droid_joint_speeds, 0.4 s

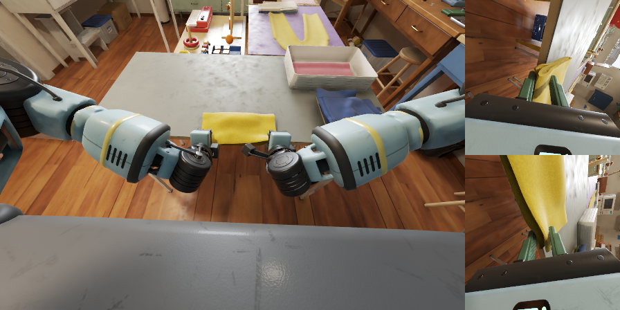R joints 125 26 -124 129 -162 88 31, 510 -111 13, 83 -1 -56, 56 0 83, 26. L joints 122 25 -121 127 19 -87 28, 508 93 9, 82 -2 -58, 58 -1 82, 28. Torso joints 343. Base. Camera 203 3 427, 51 2 -86, 4 -100 0

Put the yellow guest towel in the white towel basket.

[0.05, 0.02, 0.04, 0.04, 0.05, 0.01, -0.03, 1.00, 0.07, -0.02, 0.00, 0.05, 0.07, -0.04, 0.04, 0.92, -0.002, 0.000, 0.000, 0.000]
